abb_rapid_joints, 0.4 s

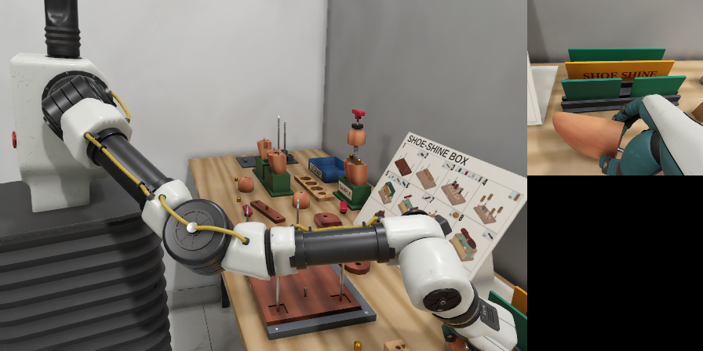R joints 38 53 54 64 -62 15, 535 -629 69, 22 45 -87, 81 -58 -10, 32, tips 15 24 124, 23 69 125, 6 73 125, -10 42 56, -22 42 51. Torso joints 274. Base. Camera 15 -993 536, 40 86 -33, 91 -42 -1
MoveAbsJ [37.7,53.1,53.8,64.0,-61.5,14.6], vmax, fine, tool0;
g_MoveTo 32.5;
Set_thumb [15.4,23.7,124.1];
Set_index [22.7,69.1,125.0];
Set_middle [5.9,73.4,125.3];
Set_ring [-10.0,41.8,56.3];
Set_little [-21.9,41.7,50.8];
Set_torso [273.9];
Set_base [0.0,0.0,0.0];

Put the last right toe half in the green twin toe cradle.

MoveAbsJ [28.3,57.6,76.9,57.9,-65.8,18.4], vmax, fine, tool0;
g_MoveTo 17.5;
Set_thumb [17.4,51.7,115.1];
Set_index [22.3,57.3,121.4];
Set_middle [5.4,54.7,118.8];
Set_ring [-10.2,43.0,56.1];
Set_little [-21.6,42.0,50.3];
Set_base [-0.1,0.0,0.0];
